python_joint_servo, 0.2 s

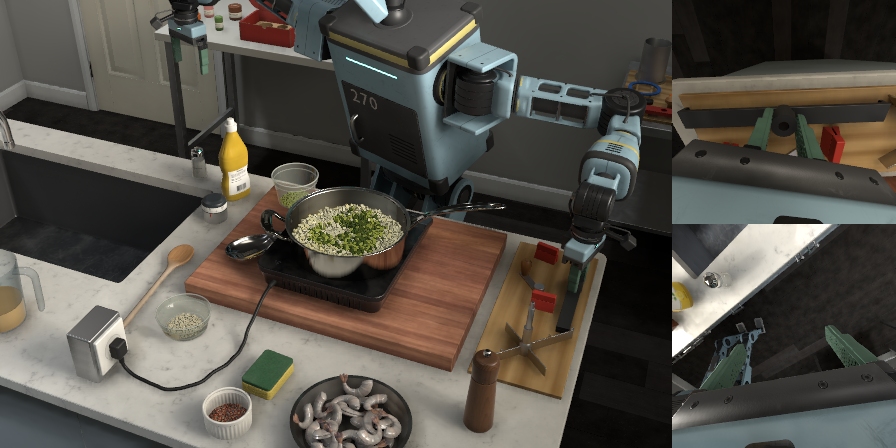R joints 27 105 4 111 110 -98 22, 339 -486 249, 0 0 -100, 0 -100 0, 110. L joints 106 120 -100 104 -92 79 -99, 180 664 41, 1 0 -100, 99 12 1, 31. Torso joints 479. Base. Camera 1527 1280 1152, -58 -59 -57, -71 70 0
right.servo_j([0.474, 1.837, 0.074, 1.944, 1.914, -1.714, 0.385])
right.gripper.move(0.110)
left.servo_j([1.859, 2.094, -1.752, 1.822, -1.611, 1.384, -1.722])
left.gripper.move(0.031)
torso.move(0.479)
base.move(0.000, 0.000, 0.000)

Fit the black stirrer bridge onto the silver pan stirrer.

right.servo_j([0.475, 1.836, 0.073, 1.944, 1.914, -1.715, 0.385])
left.servo_j([1.857, 2.097, -1.739, 1.825, -1.608, 1.395, -1.722])
left.gripper.move(0.000)
